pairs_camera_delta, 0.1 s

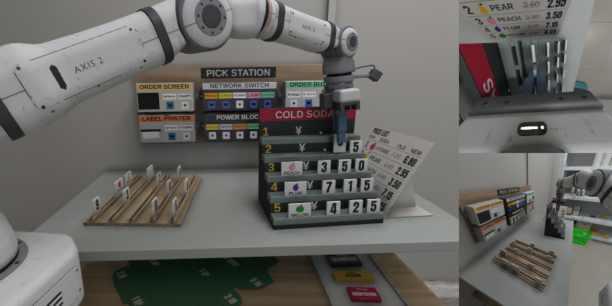R 278 -39 770, 11 96 25, 11 24 -97, 4. Camera 337, -1 -97 -24

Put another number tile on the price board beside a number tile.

position x=+0 y=+12 z=+3 grip=-4
